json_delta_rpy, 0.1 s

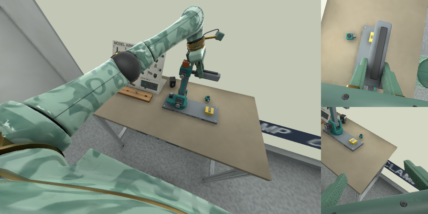R 290 -471 353, 77 40 -50, 61 -69 38, 110. L 607 2 275, 0 -43 -90, -100 0 0, 27. Base. Head 21 52. Camera 125 27 581, 57 22 -79, 36 -93 0

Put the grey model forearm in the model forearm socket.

{"left": {"position": {"x": 0.8, "y": 1.5, "z": 0.3}, "grip": 0.20}}
